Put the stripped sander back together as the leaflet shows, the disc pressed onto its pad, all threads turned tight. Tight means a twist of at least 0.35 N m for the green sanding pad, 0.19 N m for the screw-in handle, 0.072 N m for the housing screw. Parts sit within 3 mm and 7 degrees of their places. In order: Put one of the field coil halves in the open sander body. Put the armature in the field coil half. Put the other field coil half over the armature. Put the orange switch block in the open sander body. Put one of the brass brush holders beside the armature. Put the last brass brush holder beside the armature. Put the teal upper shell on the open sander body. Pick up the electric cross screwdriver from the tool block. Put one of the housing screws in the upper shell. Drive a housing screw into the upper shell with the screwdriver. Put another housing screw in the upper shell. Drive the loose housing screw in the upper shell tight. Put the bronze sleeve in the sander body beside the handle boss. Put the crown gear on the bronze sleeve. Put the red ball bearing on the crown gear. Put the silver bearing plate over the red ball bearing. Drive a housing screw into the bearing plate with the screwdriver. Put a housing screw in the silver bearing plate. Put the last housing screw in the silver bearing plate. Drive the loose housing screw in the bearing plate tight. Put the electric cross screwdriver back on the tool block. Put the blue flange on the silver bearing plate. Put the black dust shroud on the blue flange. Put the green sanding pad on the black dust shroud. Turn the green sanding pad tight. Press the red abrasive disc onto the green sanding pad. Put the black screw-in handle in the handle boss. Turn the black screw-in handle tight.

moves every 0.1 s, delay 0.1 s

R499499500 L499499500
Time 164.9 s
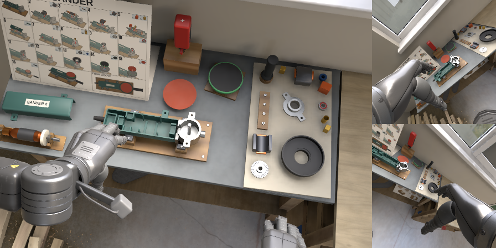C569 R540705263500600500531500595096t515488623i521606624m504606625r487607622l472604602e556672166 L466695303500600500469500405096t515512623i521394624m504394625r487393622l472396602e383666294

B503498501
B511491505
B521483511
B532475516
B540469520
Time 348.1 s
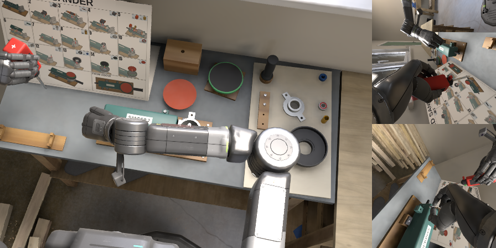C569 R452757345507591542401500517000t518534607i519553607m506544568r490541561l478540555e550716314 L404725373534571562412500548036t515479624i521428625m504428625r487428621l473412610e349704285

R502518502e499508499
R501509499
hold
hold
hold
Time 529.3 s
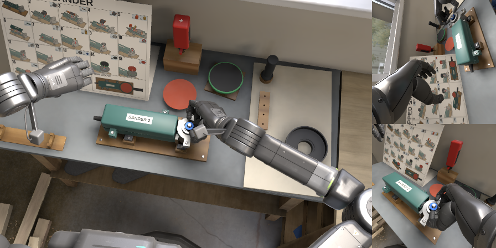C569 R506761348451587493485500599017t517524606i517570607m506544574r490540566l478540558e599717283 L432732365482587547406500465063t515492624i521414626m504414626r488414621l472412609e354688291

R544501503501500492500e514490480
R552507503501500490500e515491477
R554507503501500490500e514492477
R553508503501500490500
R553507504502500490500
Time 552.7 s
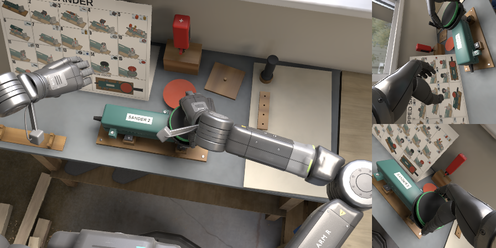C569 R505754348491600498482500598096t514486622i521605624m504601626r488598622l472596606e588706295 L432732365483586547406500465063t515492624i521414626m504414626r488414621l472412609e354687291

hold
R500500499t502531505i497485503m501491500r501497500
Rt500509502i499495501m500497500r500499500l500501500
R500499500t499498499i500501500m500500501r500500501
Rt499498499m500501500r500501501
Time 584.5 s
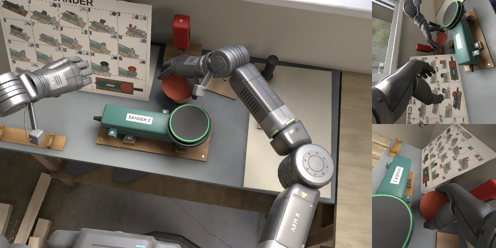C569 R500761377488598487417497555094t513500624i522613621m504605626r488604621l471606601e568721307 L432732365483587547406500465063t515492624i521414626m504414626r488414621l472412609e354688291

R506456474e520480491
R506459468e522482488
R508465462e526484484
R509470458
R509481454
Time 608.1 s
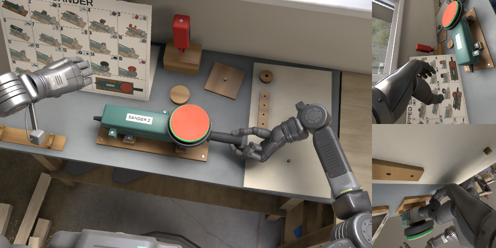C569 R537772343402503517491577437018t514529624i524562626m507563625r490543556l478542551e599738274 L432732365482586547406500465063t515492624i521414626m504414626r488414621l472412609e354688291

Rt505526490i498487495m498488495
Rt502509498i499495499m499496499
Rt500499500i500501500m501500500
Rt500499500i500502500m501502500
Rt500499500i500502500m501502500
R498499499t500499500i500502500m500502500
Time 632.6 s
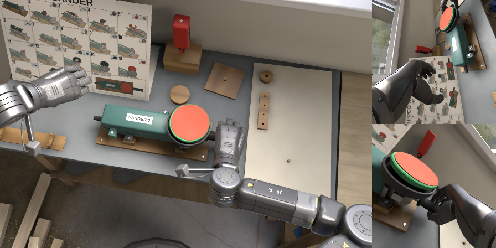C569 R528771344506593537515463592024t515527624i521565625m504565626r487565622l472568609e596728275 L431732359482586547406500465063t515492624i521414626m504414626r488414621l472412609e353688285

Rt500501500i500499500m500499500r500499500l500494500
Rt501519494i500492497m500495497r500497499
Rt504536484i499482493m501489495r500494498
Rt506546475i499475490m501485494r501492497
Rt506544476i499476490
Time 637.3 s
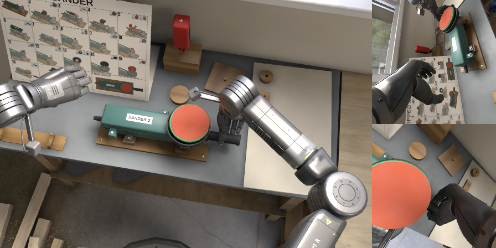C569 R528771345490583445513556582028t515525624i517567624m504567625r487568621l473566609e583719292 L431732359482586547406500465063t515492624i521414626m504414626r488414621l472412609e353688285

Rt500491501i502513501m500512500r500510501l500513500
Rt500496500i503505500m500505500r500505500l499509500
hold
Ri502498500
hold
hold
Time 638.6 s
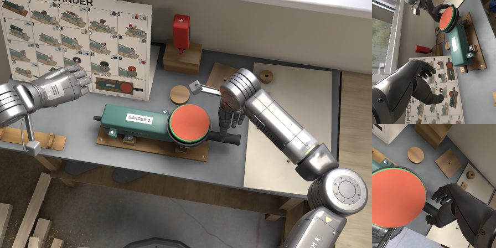C569 R529766348491584446512554583046t515516624i521578625m504577625r487578621l473579610e582716293 L431732359482587547406500465063t515492624i521414626m504414626r488414621l472412609e353688285

R516469492514494499500
R517472487516493500500
R517472486516493500500
R517472486516493500500
R517472486516493500500
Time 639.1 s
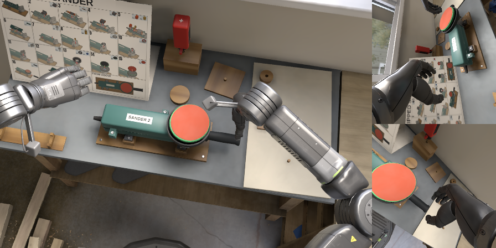C569 R538751344497595470503530595046t515516624i521578625m504577625r487578621l473579610e593711283 L431732359483586547406500465063t515492624i521414626m504414626r488414621l472412609e353688285

R517474486516493499500
R517474487516493499500
R514478488514494500500
R511483491510496500500
R506490494505498500500
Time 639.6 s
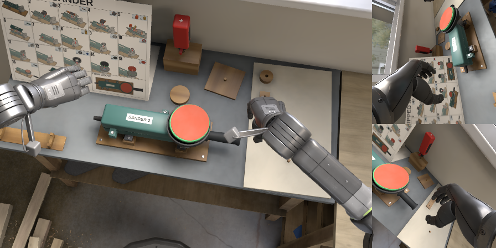C569 R547738339500600498491502600046t515516624i521578625m504577625r487578621l473579610e606709264 L431732359482586547406500465063t515492624i521414626m504414626r488414621l472412609e353688285

hold
hold
R500499500500500500500
hold
hold
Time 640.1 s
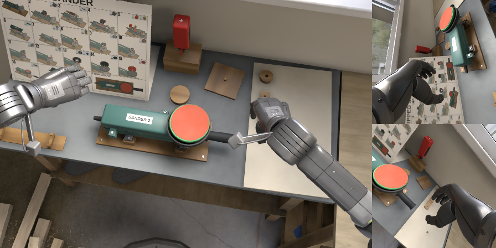C569 R547737339500600500490500600046t515516624i521578625m504577625r487578621l473579610e607709263 L431732359482587547406500465063t515492624i521414626m504414626r488414621l472412609e353688285

hold
hold
hold
hold
hold
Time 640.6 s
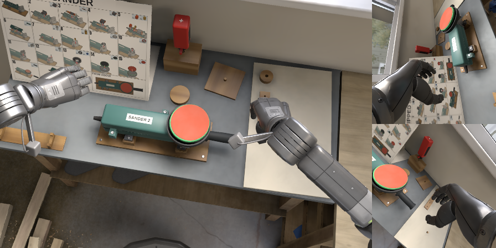C569 R547737339500600500490500600046t515516624i521578625m504577625r487578621l473579610e607709263 L431732359482586547406500465063t515492624i521414626m504414626r488414621l472412609e353688285

done
